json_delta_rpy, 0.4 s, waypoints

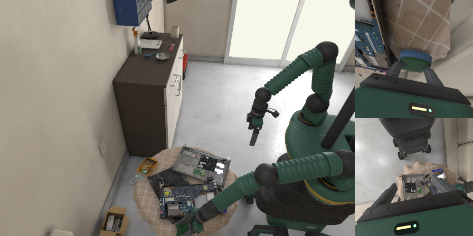R 380 -39 845, 0 0 -100, 0 100 0, 110. L 686 349 474, 55 14 -82, -25 97 0, 64. Base. Camera 618 888 1742, 13 -74 -66, -99 -17 0

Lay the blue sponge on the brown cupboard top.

{"right": {"position": {"x": 0.4, "y": 0.4, "z": -0.2}}, "left": {"position": {"x": -26.5, "y": -18.4, "z": -0.4}, "rotation": {"roll": 0.2, "pitch": -0.2, "yaw": 0.1}, "grip": 0.56}, "base": {"forward": 0.0, "left": 0.1, "turn_left": 0.0}}
